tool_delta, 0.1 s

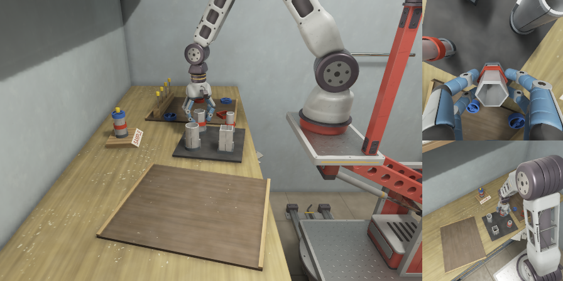R -44 456 1033, 1 100 -1, -93 1 -36, 44, tips 19 -31 146, 18 30 146, -18 29 145, -18 -30 146. Base. Camera 531, 0 48 88, 100 -1 0

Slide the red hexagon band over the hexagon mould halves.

R500500467500500500522t499489501i500512501m500513501r500488501 B500500500
